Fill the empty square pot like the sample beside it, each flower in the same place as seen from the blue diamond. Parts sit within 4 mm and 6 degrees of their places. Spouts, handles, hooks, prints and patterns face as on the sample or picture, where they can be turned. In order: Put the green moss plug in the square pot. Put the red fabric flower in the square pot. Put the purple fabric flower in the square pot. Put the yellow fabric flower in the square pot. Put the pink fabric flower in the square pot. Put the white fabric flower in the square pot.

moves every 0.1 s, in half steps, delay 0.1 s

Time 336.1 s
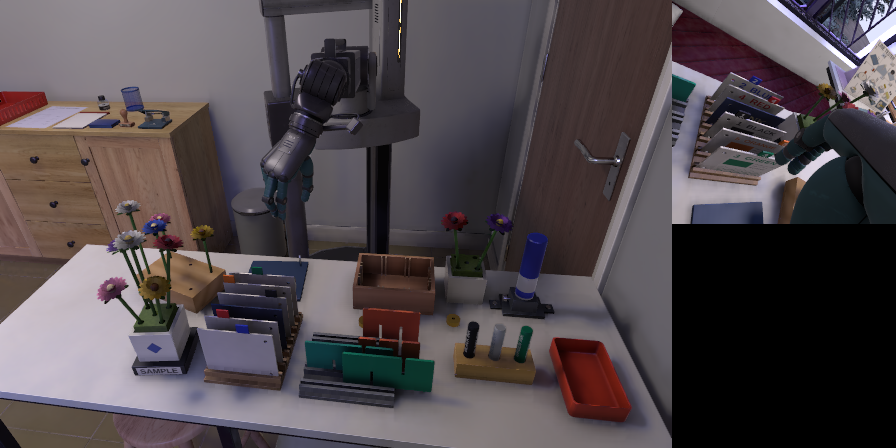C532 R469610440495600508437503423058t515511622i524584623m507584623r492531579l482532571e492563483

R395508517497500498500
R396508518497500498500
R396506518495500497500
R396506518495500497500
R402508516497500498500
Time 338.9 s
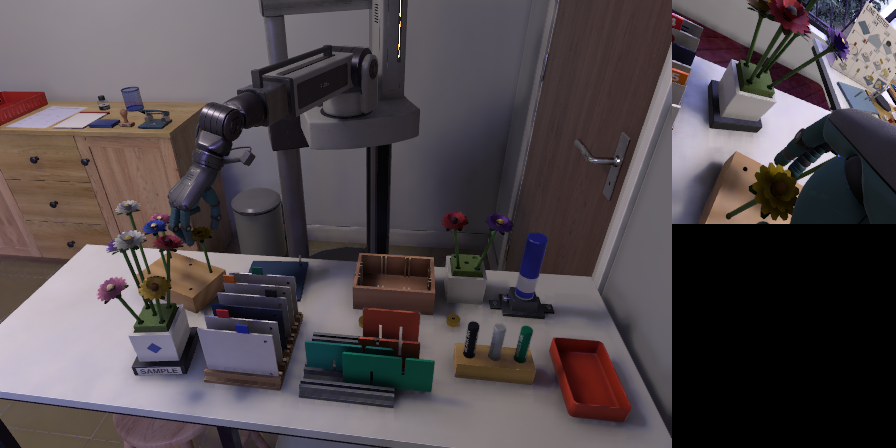C532 R422630448500600500437500423051t515515622i524581623m506581623r492531578l482532570e448580494

hold
hold
R505502496t500501500i500499500m500498500
R508502493t500504500i500496500m500495500
R506500494
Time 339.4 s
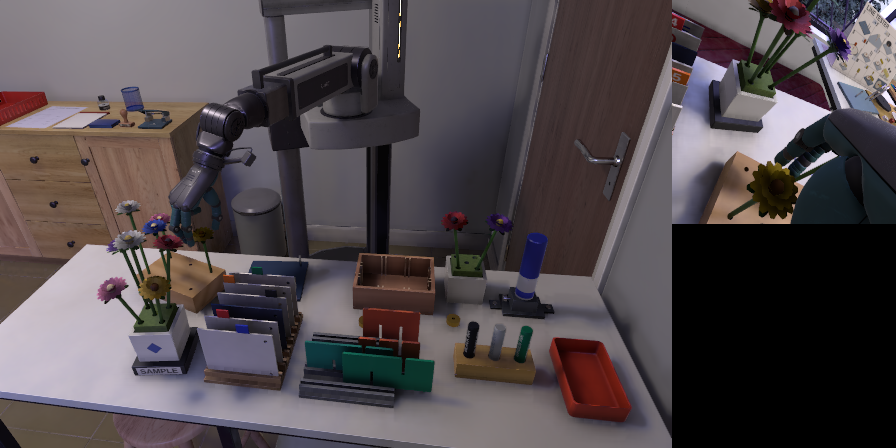C532 R423630448500600500437500423051t515514622i524581623m506580623r492531579l482532570e449580493

Ri500496500m500495500
R501496498t500502500i500495500m500495500
R501490498i500495500m500495500
R501476498t500497500i500494500m500501500
R501460498t501503499i500498499m500499499r500500499
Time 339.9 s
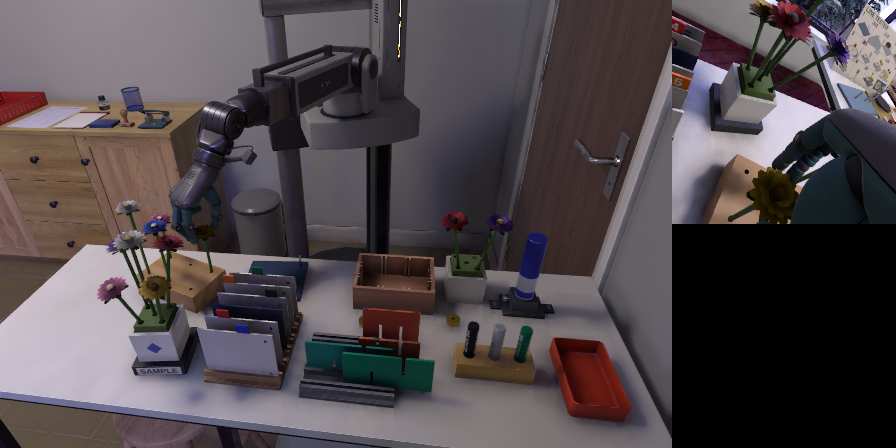C532 R423628447500600500437500423043t515516622i524575623m506574623r492531579l482532570e449579493

R501442498t501512498i499496500m500495499r500499497l501500498
R504426497498502499500t502520496i499494499m500491498r500499496l502499496
R517414494497506496500i499491499m500491498r500499496
R538412489496510495500t501518496i499488498m500489497r500499496l502499496
R564432483496510495500r500499496l501499496
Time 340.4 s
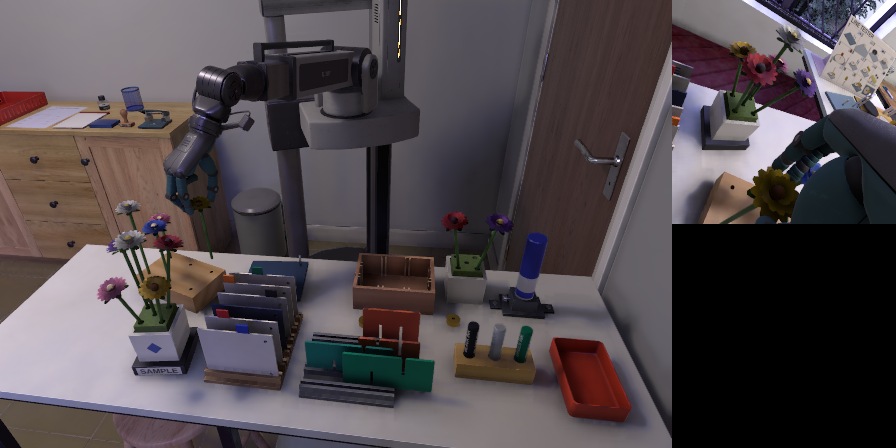C532 R426609447502600498434500425038t516520621i524573623m506573623r492530575l483531566e450565493

R587458479497508494500r500499496l501499496
R598480479497508494500t501518496i499491499r500499496l501499496
R603494479496508495500r500499496l501500497
R604498482496508495500t501517496r500499496
R606498486497508494500r500499496l500501499
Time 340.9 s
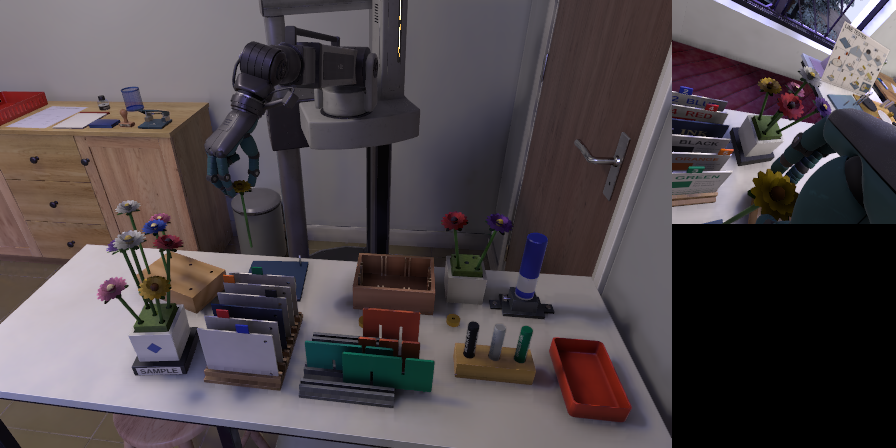C532 R450601442506600494428500430034t515521622i524571623m507570622r492528569l484530560e469557490

R607500488498508495500
R606500490497506496500r500500496l500501499
R603498495496506495500
R604498498497508494500
R605500501497508494500
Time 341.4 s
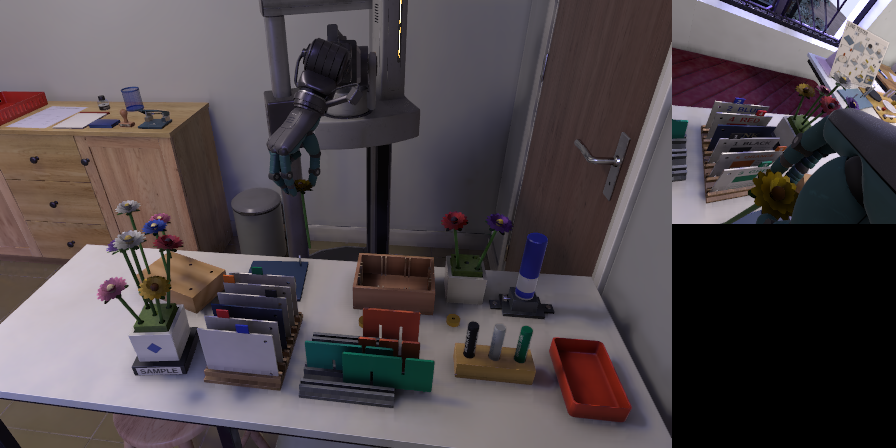C532 R480600440509599490423500436033t515522621i523570623m507570622r492528566l483531558e493557489

R605500504497506494500
R604500510497506494500
R603498512497508494500
R602498513498508495500
R603500516498506495500
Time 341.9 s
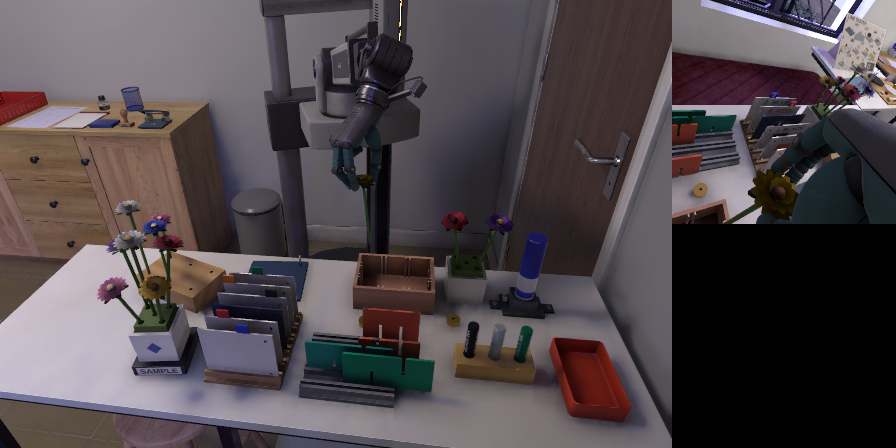C532 R509600442512598485418502442033t515522621i523570623m507570622r492528566l483531558e516557492

R602500518497506494500
R600498521497508494500
R603500525498508495500
R597506526498506495500
R580526517498504495500
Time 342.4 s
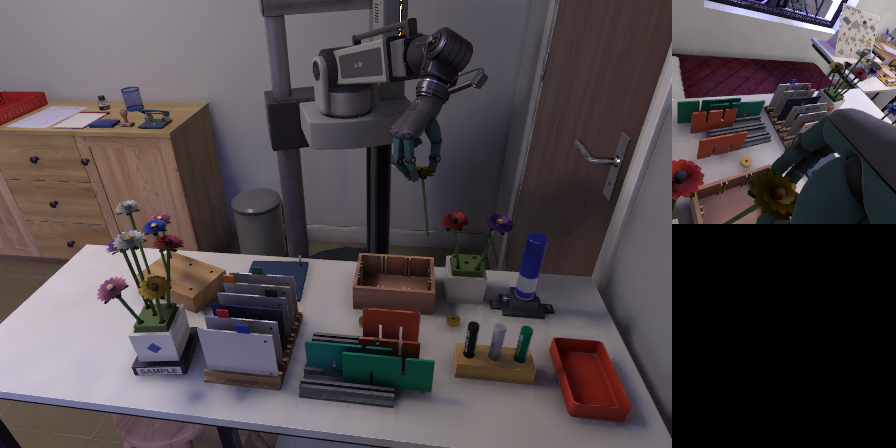C532 R537600449515597481415503448033t515522621i523570623m507570622r492528566l483531558e540556497

R560546508499504497500
R535548499499502497500
R515540494
R501522494
R497506496
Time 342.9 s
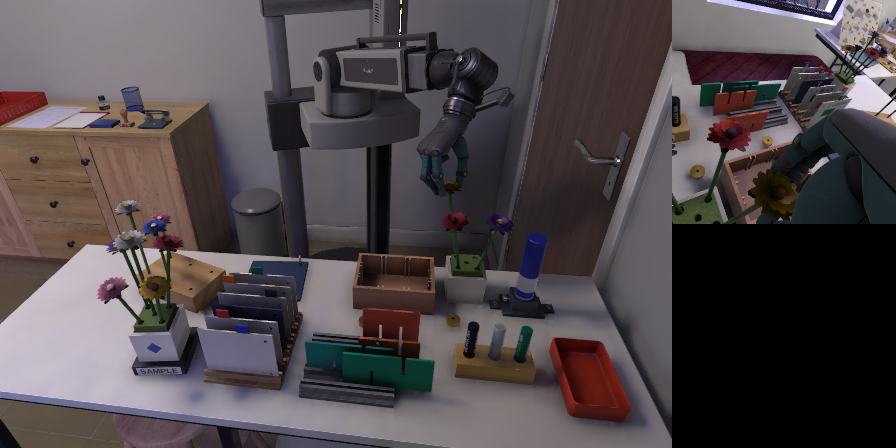C532 R549610450516597480413504450033t515522621i523570623m507570622r492528566l483531558e551564499

hold
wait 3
R497500498
hold
hold
hold
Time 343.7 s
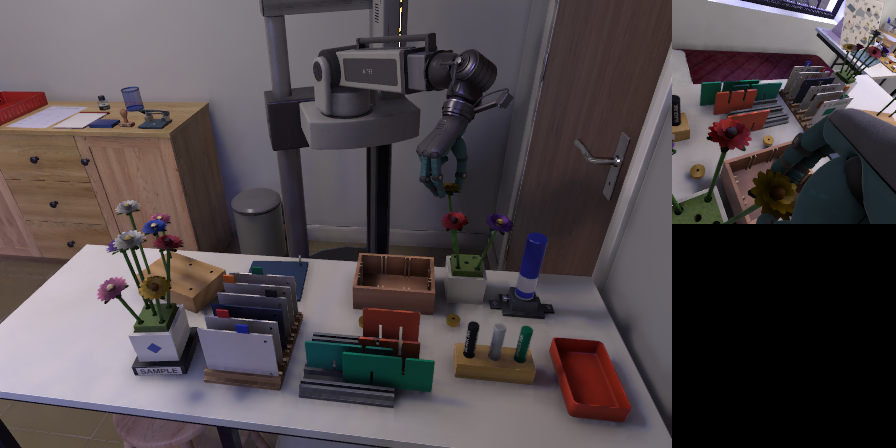C532 R549610450517596480413505450033t515522621i523570623m507570622r492528566l483531558e551565498

R498504499498500499500
R499508502494500499500
R499508502492500498500
R500508500495500497500
R498504499497500498500
hold
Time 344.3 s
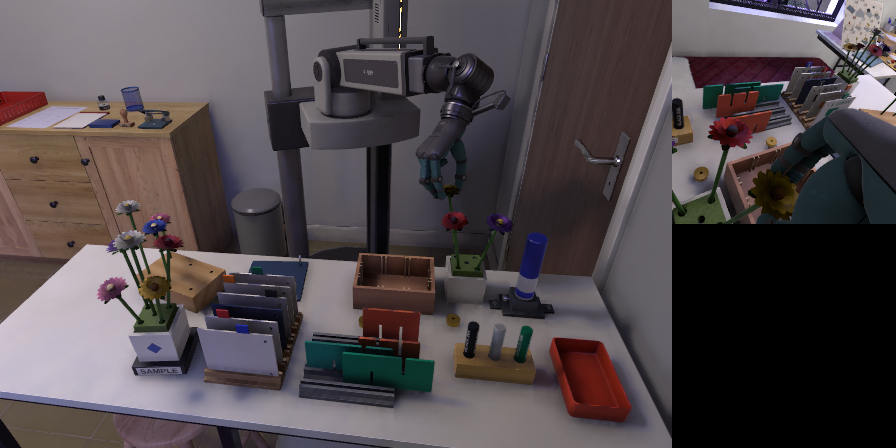C532 R549612450518595476414504450033t515522621i523570623m507570622r492528566l483531558e550567501

hold
hold
R497504496t500515496r499501498l500500499
R498508495
R501512494
R501512494
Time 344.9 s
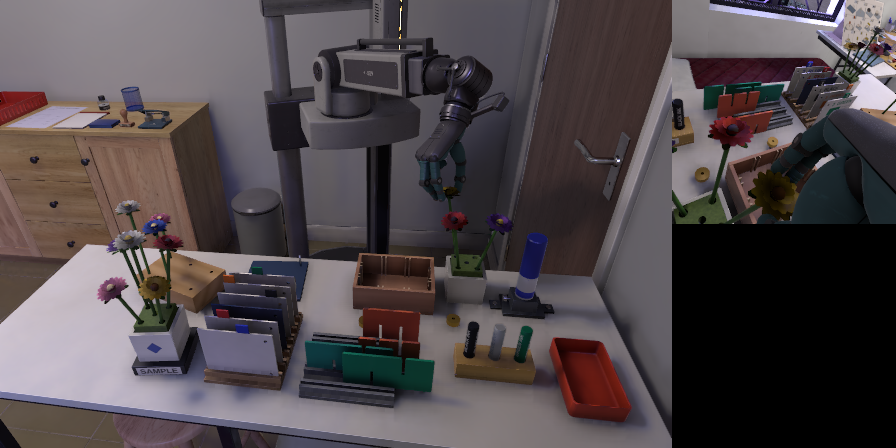C532 R549612450518595475414503450033t515522621i523570623m507570622r492528565l483531557e550568501

R500516496
R501520494
R504524493
R504528493
R504530493
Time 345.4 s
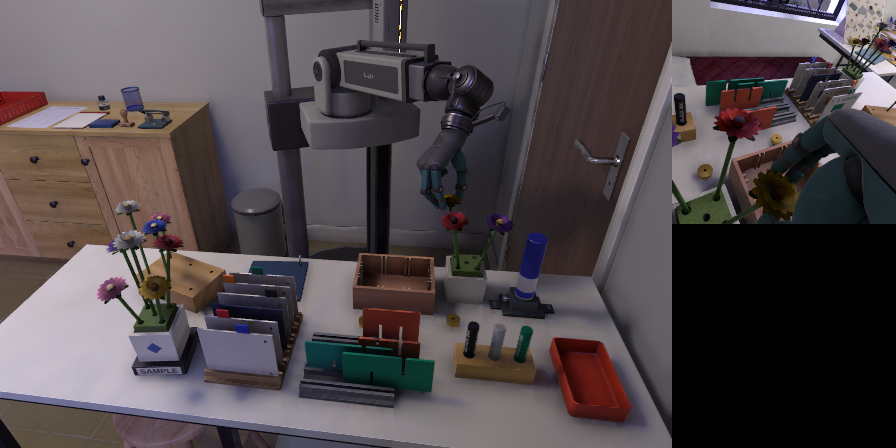C532 R550617449518595475414503450033t514522621i523570623m507570622r492529564l483531556e551572500

R502528492
R502524492
R502522492t502514497i500493499m499491498r500500498l501500501
R501516494
R500508496
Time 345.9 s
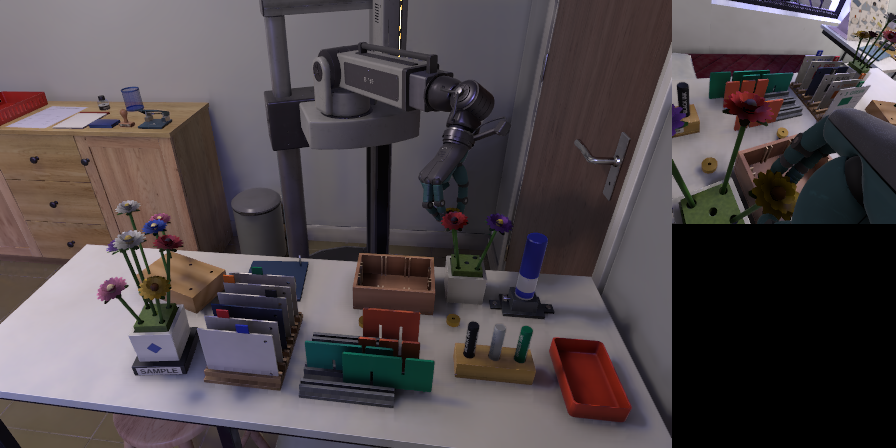C532 R551624448518595475414503450033t514522621i524570623m507570622r492529564l483531556e552577499

R498502499
R498500499
hold
R499500497
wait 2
Rt501508499i500497500m500496499r500500499
Rt500501500i500501500m500501500r499500500l499500500
Rt500499500r499500500l500500499
Rr500500499l501500500
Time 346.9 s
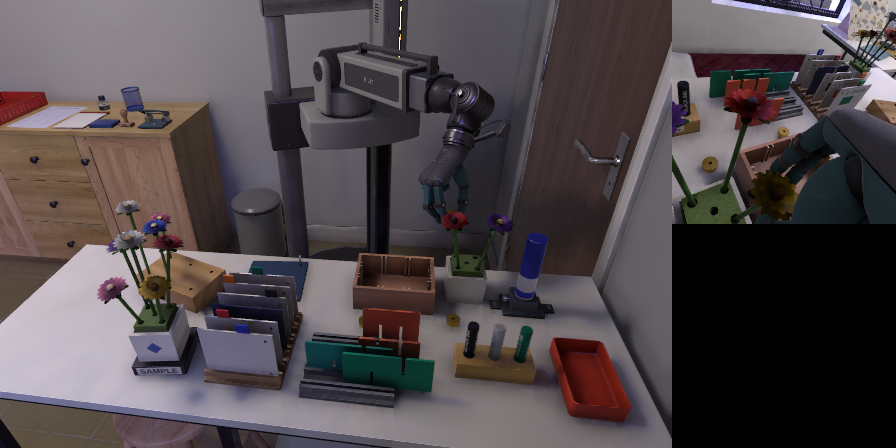C532 R551624448518595475414503450035t515521622i524571623m506570623r492529564l483531556e552578499

Rt500500499i500501500m500501500r501500500l501500500
Rt500500499
Rt500496500i500505500m500505500r500500501l500500501
Rt500492500i500511499m500510499r499501505l500500506
Rt500490501i500511500m500511500r499501505l500501510
Rt500495500m500507500l500500506
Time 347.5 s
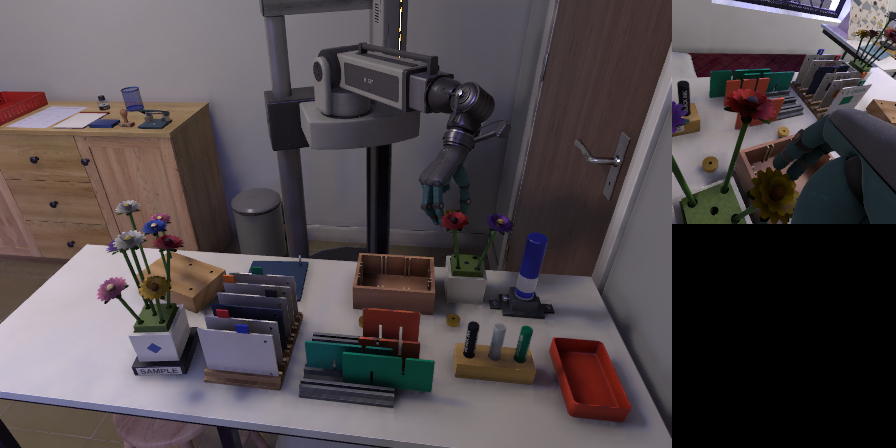C532 R551624448518595475414503450051t515513622i524580623m506579623r492529568l483531559e552578499

Rt500499500i500502500r500501507l500500506
Rt500502500r500502507l500500505
hold
Rl500502505
R498498499
Rl500501502
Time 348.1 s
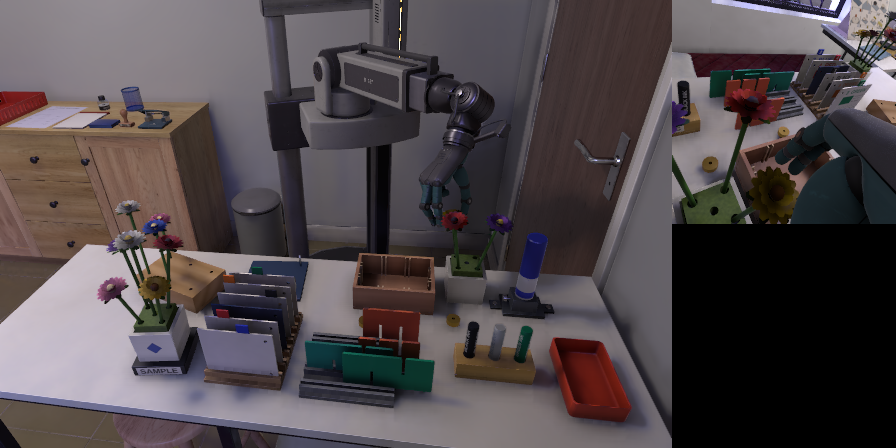C532 R551624448518595475414503450058t515511622i524584623m506584623r492531577l482531568e552578499

R497488501
R493470505
R470460504502502501500l500500501
R439462498503506502500
R414472491503508502500
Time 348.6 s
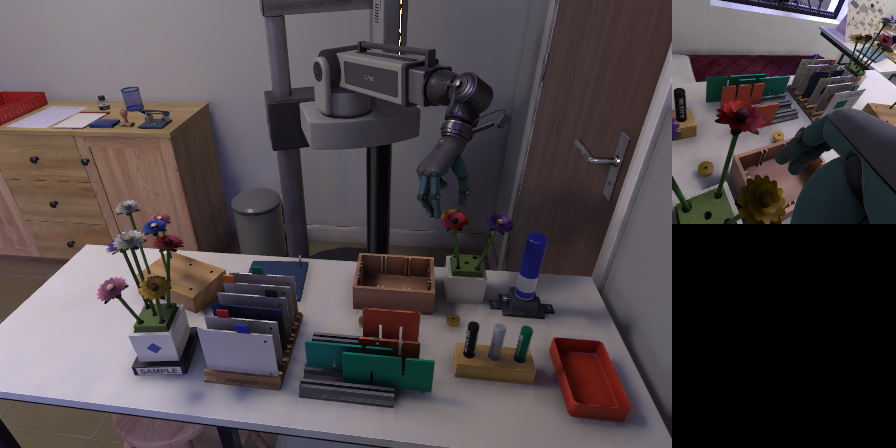C532 R548619449518595475413503450057t515511622i524584623m506584623r492532578l482532570e550573499

R398484487505510503500
R390492487505510503500
R388494488505510503500
R389494489507510504500
R390494492507512504500
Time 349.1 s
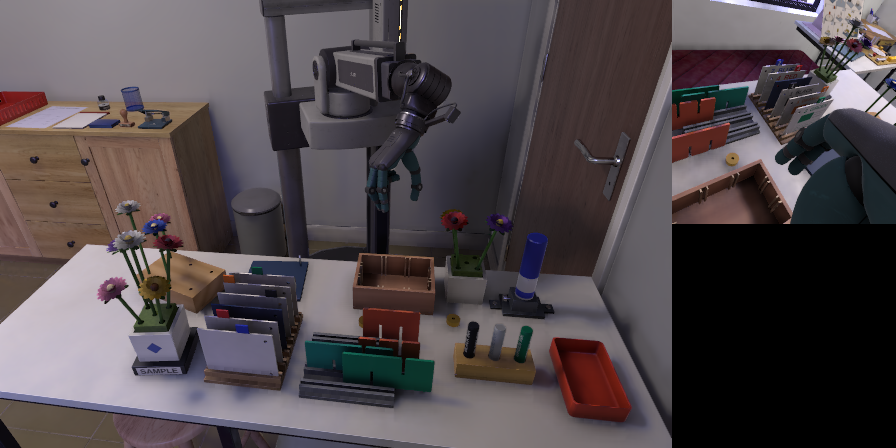C532 R521614446515596478409504458057t515511622i524584623m506584623r492532578l482532570e530568495

R391494495505512503500
R390494496505510503500
R389494498507510504500
R390494501507512504500
R391494503507512504500
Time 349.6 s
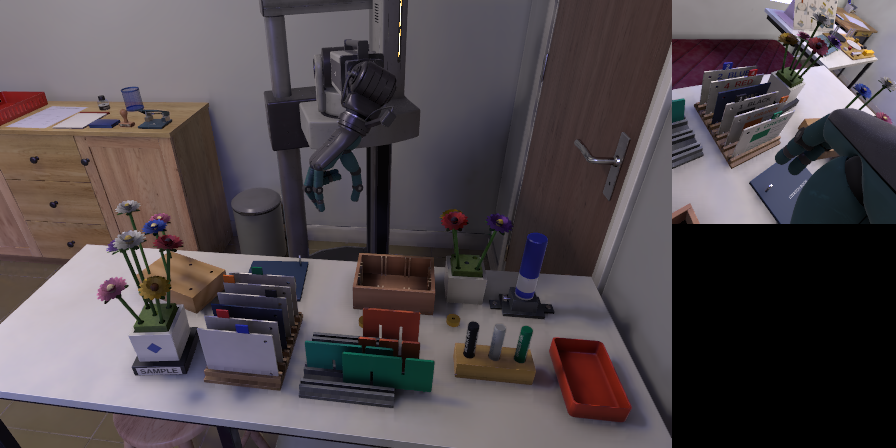C532 R491612445511598483406505467057t515511622i524584623m506584623r492532578l482532570e508566491

R391494503506510506500
R390494505504510505500
R390494508505512503500
R393492512507512504500
R392492513507512504500
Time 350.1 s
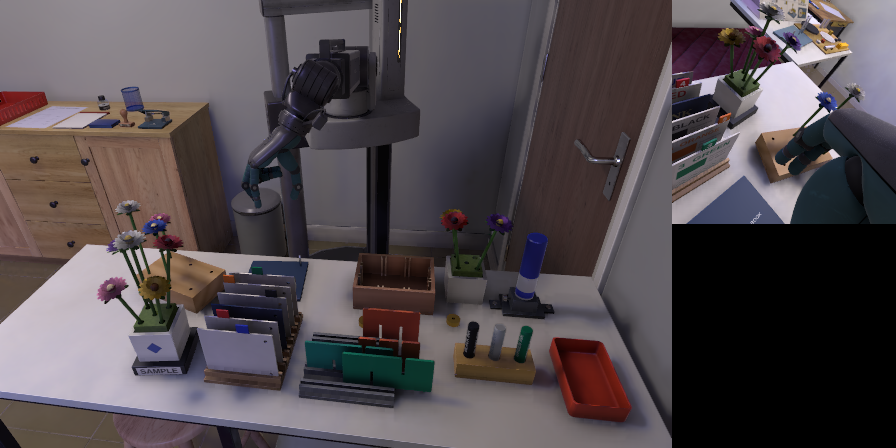C532 R460610448507599487403504477057t515511622i524584623m506584623r492532578l482532570e486564488

R391494515507510504500
R392494518506510506500
R394494519506510506500
R393494521507512504500
R393494523505512503500
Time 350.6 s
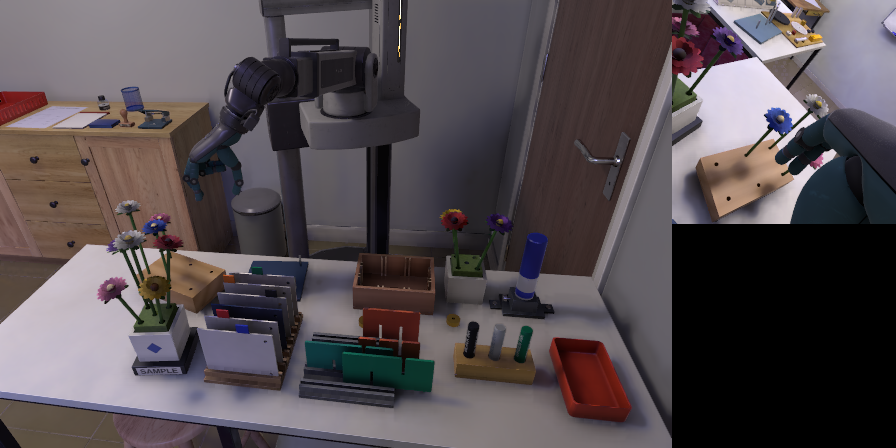C532 R434608452504600492401503486057t515511622i524584623m506584623r492532578l482532570e464562486

R394494526505510503500
R399494526507510504500
R406494526507510504500
R421494523504508505500
R443496516503506504500
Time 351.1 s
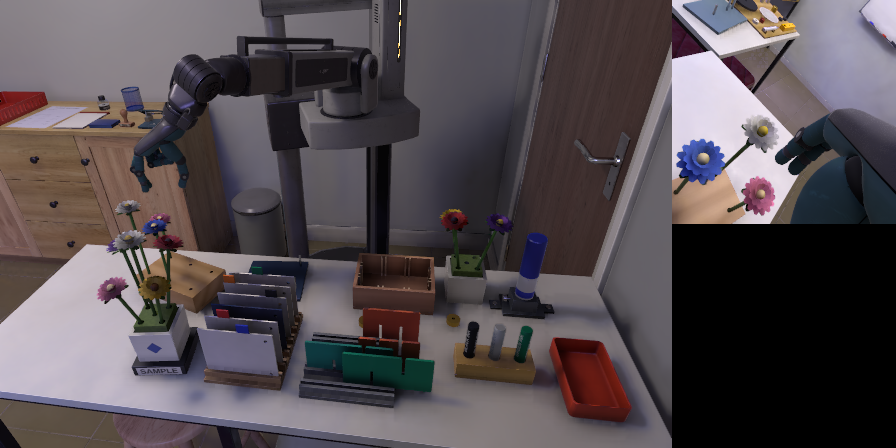C532 R402607460502600498400502497057t515511622i524584623m506584623r492532578l482532570e441560486

R467498509
R487500502502502501500
hold
hold
hold
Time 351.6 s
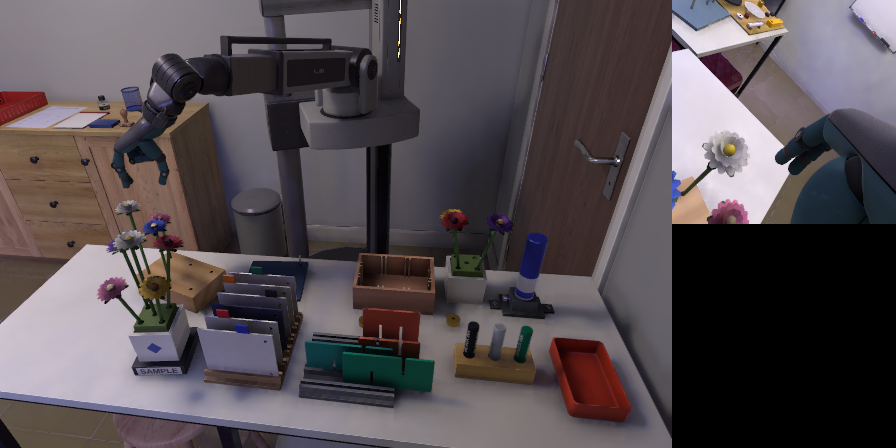C532 R393606463501600500400501500057t515511622i524584623m506584623r492532578l482532570e434560487

hold
hold
R504500497
hold
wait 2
R505516498t500501500i499499500
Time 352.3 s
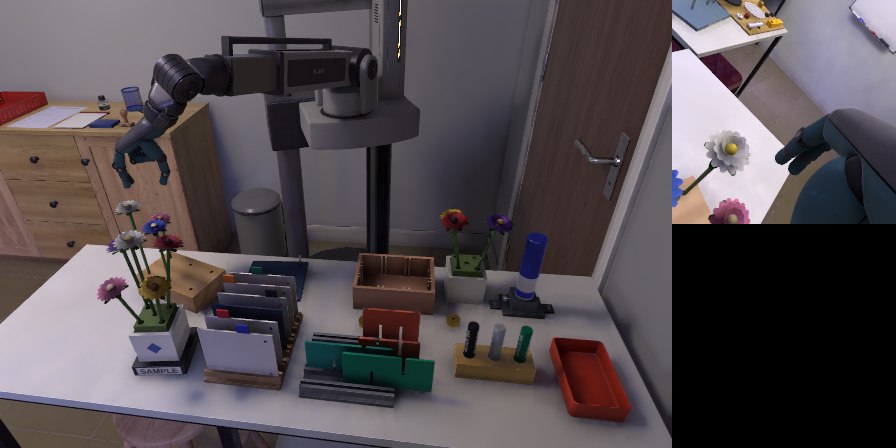C532 R394606463500600500400500500057t515511622i524584623m506584623r492532578l482532570e435560487

R509536500t501506500i499496500m500497500r500499499l501500499
R507558499t500501500i500498500m500499500r500499500l500501500
R503574499t500503500i500498500m500498500
R501574498t500509499i500495500m500495499r500499497l501500498
R501564498t500499500i500499500m500499500r499500500l500500501
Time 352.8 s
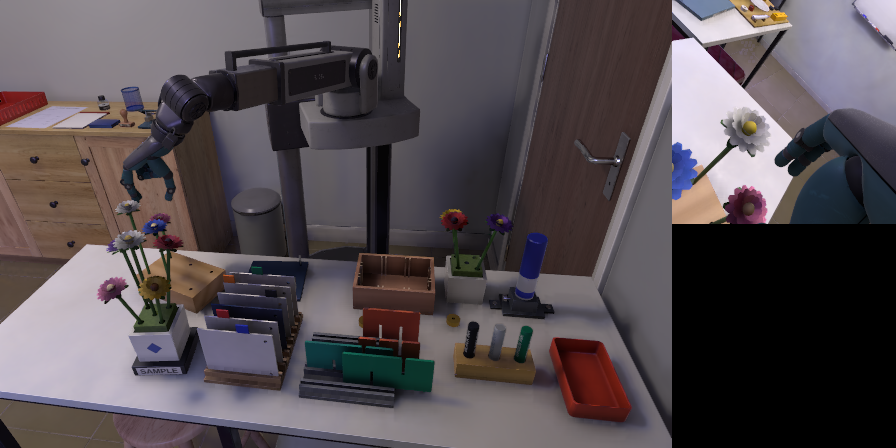C532 R395616463500600500400500500052t515514622i524582623m506582623r492531578l482532570e436570487

R501548498i500501500r500501500
R501534498r500501501
R501518498
Ri500501500l501500500
hold
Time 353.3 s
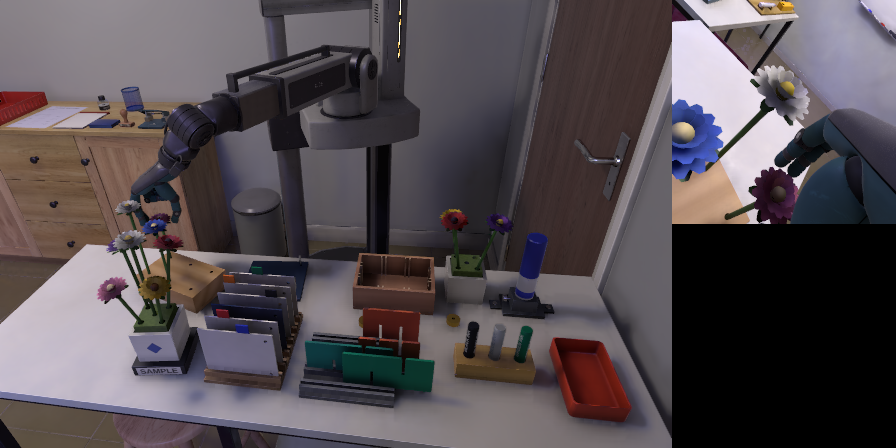C532 R395630463500600500400500500052t515514622i524581623m506581623r492532578l481532571e436580487

hold
Rt500503500i500496500m500497500
Rt500505500i500495500m500495500
Ri500495500m500495500
Ri500495500m500495500
Rt500497500i500495500m500495500
Rt500500499i500499500m500499500
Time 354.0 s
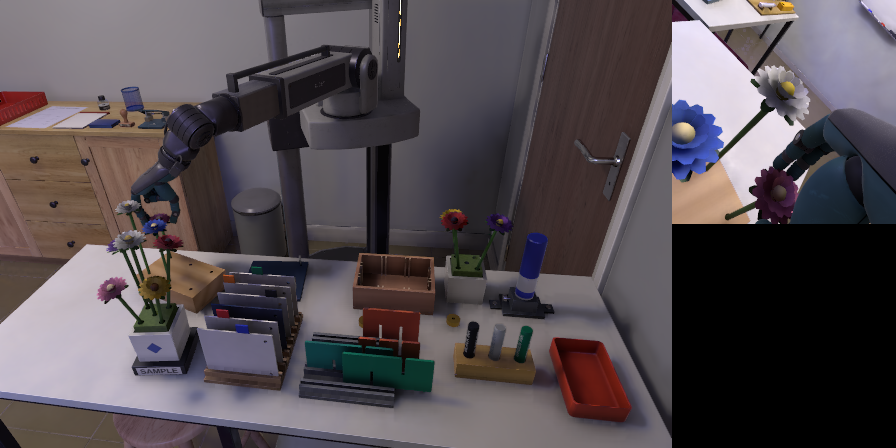C532 R395630463500600500400500500044t515517622i524576623m506576623r492532578l482532570e436580487

Rt501509498i500498500m500498499r500499497l501500498
Rt501518496i499495499m500496498r500499496l501499496
R503498499t501518497i499492499m500493498r500499496l502499496
R503494499t501517497i499489499m500489498r500499496l502499496
R501482498r500499496l502500496
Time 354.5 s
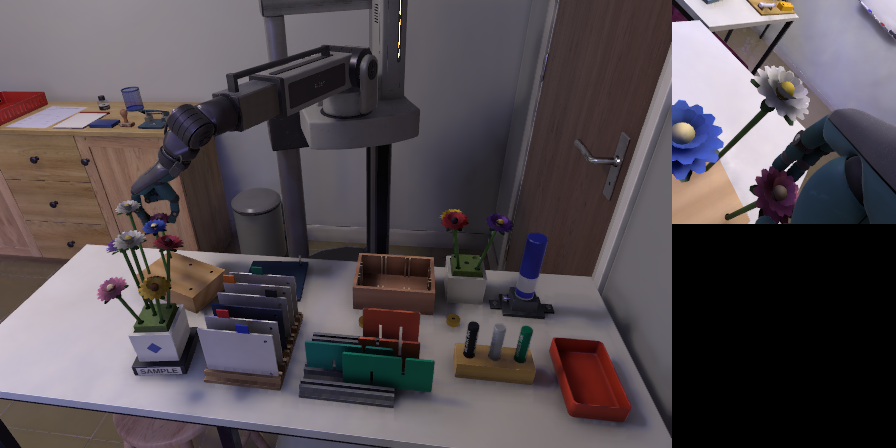C532 R395630463500600500400500500040t515519621i524575623m506575622r492531576l482532567e436580487

R501468498t501516496i499489498r500499496l501499496
R500450500500498500500t501517496r500499496l501499496
R501432498501496503500i499492499r500499496l500499496
R511418497501490503500r500499496
R527410492501482503500r500499496
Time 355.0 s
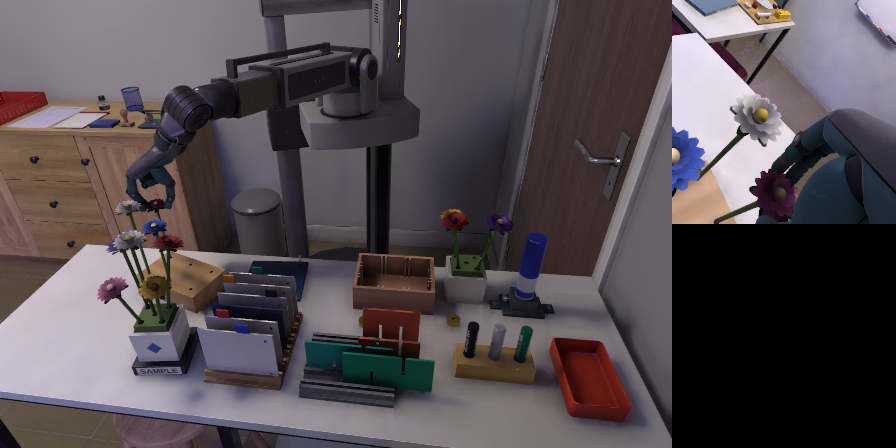C532 R395619463500600500400500499036t515521621i523572623m507571623r492529570l484530560e436570488

R550418484502478505500r500500496l500501499
R574436477501478507500
R592458473502478505500
R601476474500480504500i500492498r500500497l501500499
R604484473500480504500
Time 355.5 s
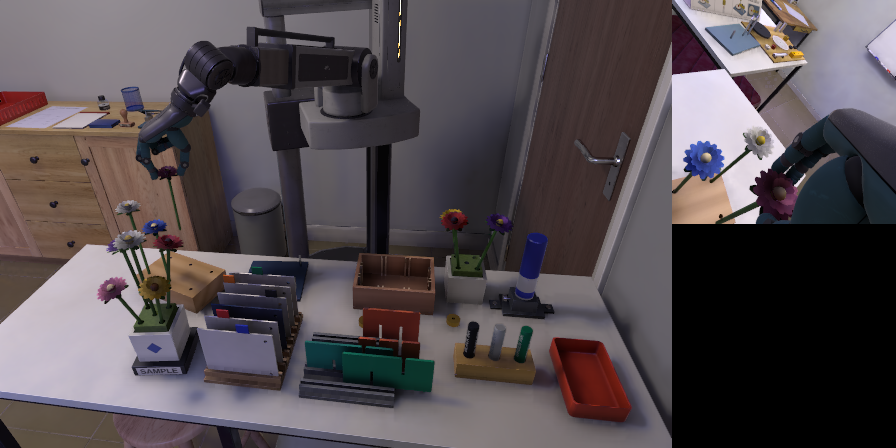C532 R410599459495600500402495480034t515522621i523572623m507571623r492529566l483531557e450556490

R606486474501480503500
R607488477501482503500
R606488478501482503500
R606486478501480503500
R606486481501480503500
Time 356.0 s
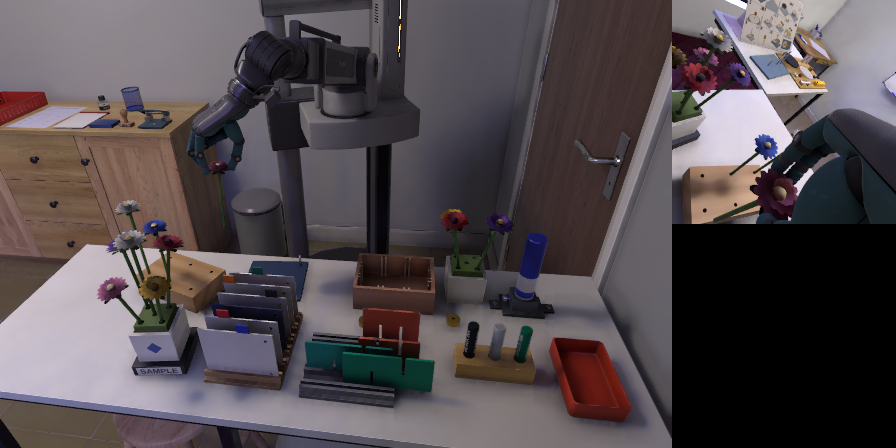C532 R439595453490600499408491463034t515522621i524571622m507571623r492528564l484531556e474554490

R605488483501482503500
R605488483501482503500
R607488484501480503500
R606486486501480503500
R607486488501480503500
